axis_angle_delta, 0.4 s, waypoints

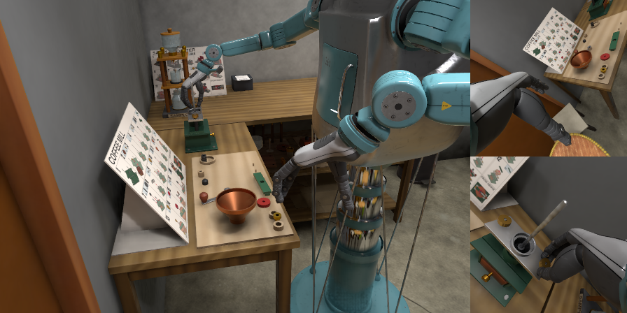R 484 -535 153, 0 0 -100, 99 12 0, 20, tips 15 28 125, 24 62 126, 7 64 126. L 309 350 241, 0 0 -100, -86 50 0, 96, tips 15 12 123, 21 -106 124, 4 -106 125. Base. Camera 511 823 588, -12 -88 -46, -99 16 -5

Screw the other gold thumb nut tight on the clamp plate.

right position: -0.1 0.0 -0.1; rotation: 0.00 0.01 -1.00 21.7; gripper: 0.0; thumb: 0.2 2.5 -0.8; index: -0.3 -1.1 -0.4; middle: -0.1 -1.5 -0.6
left position: 0.0 0.0 0.0
